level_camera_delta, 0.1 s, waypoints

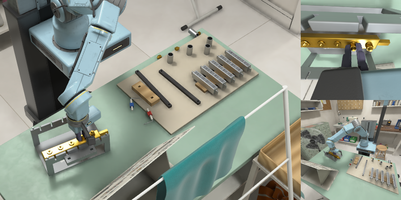R -191 1320 987, 0 100 0, 73 0 68, 12. Camera 1369, 2 75 66, 100 -3 0

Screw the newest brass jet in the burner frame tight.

R497500505500606500488
